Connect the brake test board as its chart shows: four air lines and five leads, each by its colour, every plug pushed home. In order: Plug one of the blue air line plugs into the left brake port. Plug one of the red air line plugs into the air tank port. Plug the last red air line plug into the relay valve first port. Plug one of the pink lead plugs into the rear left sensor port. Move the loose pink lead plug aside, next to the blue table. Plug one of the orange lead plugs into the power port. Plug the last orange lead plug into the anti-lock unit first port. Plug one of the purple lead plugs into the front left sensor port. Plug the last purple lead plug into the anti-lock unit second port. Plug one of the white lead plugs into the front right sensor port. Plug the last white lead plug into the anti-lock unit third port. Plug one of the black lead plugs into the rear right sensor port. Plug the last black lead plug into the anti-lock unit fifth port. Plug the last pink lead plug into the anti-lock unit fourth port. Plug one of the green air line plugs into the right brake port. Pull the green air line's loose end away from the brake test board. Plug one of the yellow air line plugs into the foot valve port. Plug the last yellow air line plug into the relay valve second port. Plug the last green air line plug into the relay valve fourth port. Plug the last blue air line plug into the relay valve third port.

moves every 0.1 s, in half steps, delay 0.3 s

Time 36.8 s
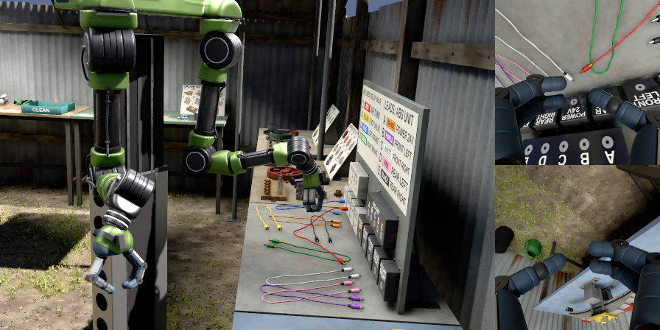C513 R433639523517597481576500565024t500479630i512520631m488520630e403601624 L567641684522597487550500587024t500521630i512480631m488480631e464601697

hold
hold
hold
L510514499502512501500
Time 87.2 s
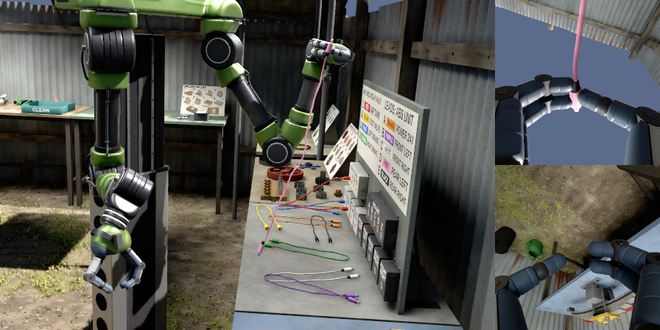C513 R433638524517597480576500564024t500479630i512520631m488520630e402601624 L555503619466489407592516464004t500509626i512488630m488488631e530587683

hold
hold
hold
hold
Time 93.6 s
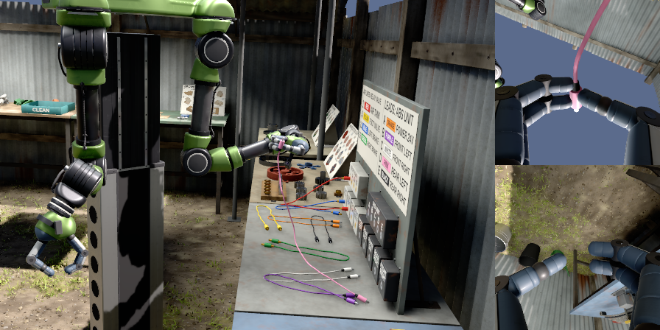C513 R395639540513597477587500549024t500479630i512520630m488520630e384601644 L530581657450489414584517449004t500509626i512488630m488488631e461602695

L561584580550428564500
L575590580553430566500
L590594575557434564500
L603596569560440558500
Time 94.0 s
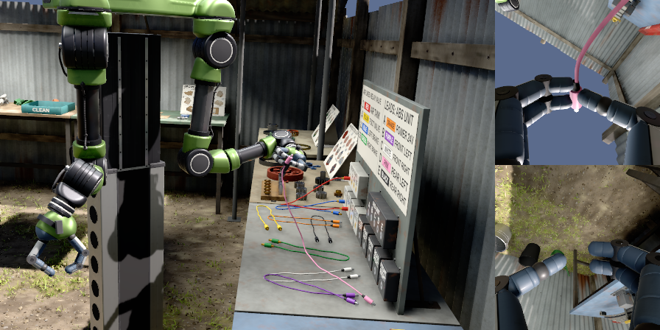C513 R395638541513597477587500549024t500479630i512520630m488520630e384601644 L539596672479497402587544480004t500509626i512488630m488488631e459601690

L610598561562446552500
L609604551561450545500
L593616539562454541500
L576628526565458540500
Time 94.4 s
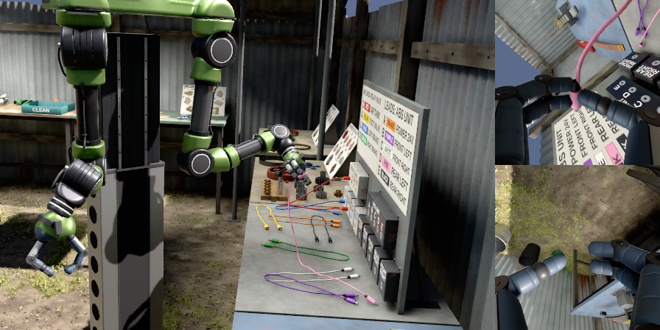C513 R395639540513597477587500549024t500479630i512520630m488520630e384601644 L553613684512527405564572529004t500509626i512488630m488488631e461602691

L565636512569464533500
L567640499572472528500
L573636489577482520500
L582630482579490513500
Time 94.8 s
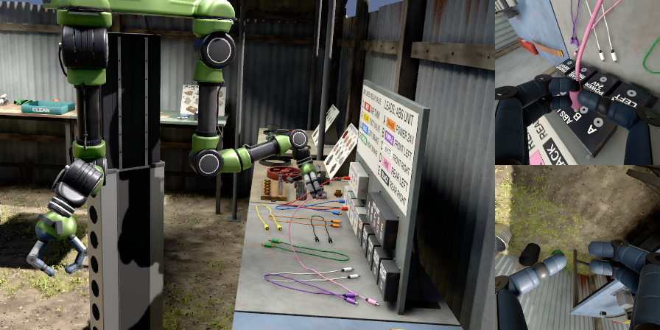C513 R395638541513597477587500549024t500479630i512520630m488520630e384601644 L570634691524563426532567567004t500509626i512488630m488488631e469603697

L587614481578496506500
L589594482572502502500
L584564486554504503500
L573536489534502507500
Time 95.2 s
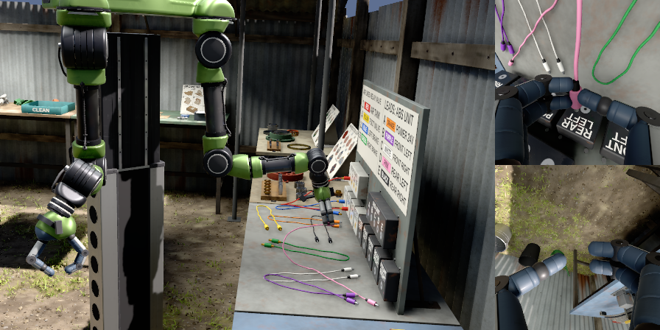C513 R395638541513597477587500549024t500479630i512520630m488520630e384601644 L581659691520590462514535592004t500509626i512488630m488488631e482602698

L547514496
L522502499505500503500
hold
hold
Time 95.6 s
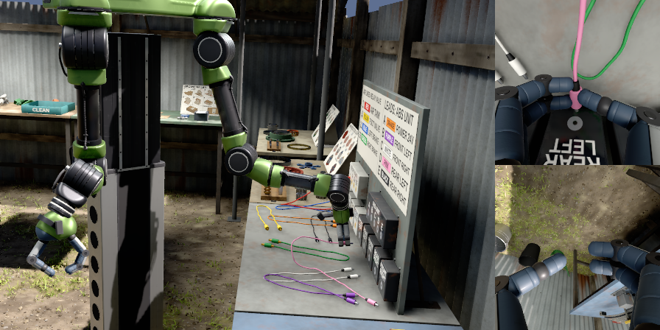C513 R395639540513597477587500549024t500479630i512520630m488520630e384601644 L596673689517598495514502599004t500509626i512488630m488488631e501598692

hold
hold
hold
hold
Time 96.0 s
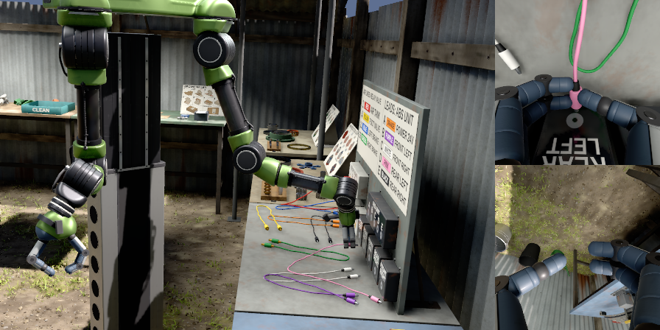C513 R395638541513597477587500549024t500479630i512520630m488520630e384601644 L599673689515599498514500599004t500509626i512488630m488488631e506596691

L500498500
hold
hold
hold
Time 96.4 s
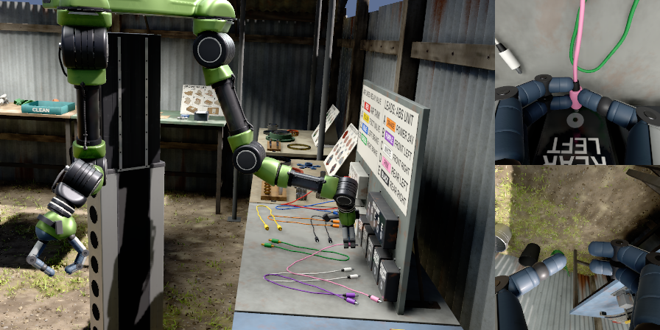C513 R395638540513597477587500549024t500479630i512520630m488520630e384601644 L599673689515599498514500599004t500509626i512488630m488488631e506596691

L506496499
L513496498502500501500
L518496497
L518498497
L517498499
L519496500
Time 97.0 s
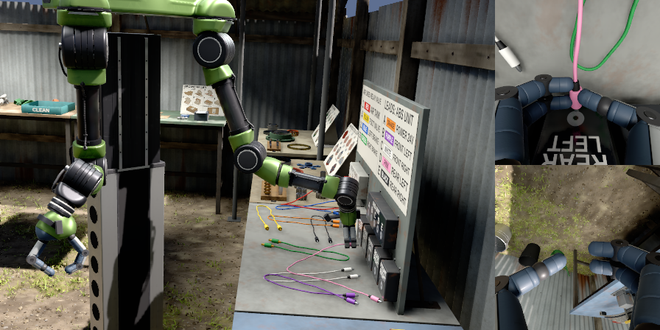C513 R395638541513597477587500549024t500479630i512520630m488520630e384601644 L600673689515599498514500599004t500509626i512488630m488488631e507596690

L516496501
L516496501
L519496500
L522494499
